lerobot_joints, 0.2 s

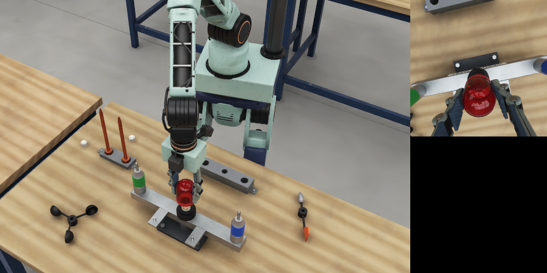R joints 19 36 28 94 -19 55 -151, 556 6 173, 0 0 -100, 23 97 0, 50. Torso joints 427. Base. Camera 1316 259 1173, -68 -18 -71, -25 97 0
{"j1.pos": 19.0, "j2.pos": 35.9, "j3.pos": 27.5, "j4.pos": 93.6, "j5.pos": -19.5, "j6.pos": 55.3, "j7.pos": -151.4, "grip.pos": 36, "t1.pos": 427.1, "forward.pos": 0.0, "left.pos": 0.0, "turn_left.pos": 0.0}

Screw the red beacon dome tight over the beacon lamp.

{"j1.pos": 18.8, "j2.pos": 36.7, "j3.pos": 27.2, "j4.pos": 94.3, "j5.pos": -20.0, "j6.pos": 53.9, "j7.pos": -150.9, "grip.pos": 33, "t1.pos": 427.1, "forward.pos": 0.0, "left.pos": 0.0, "turn_left.pos": 0.0}
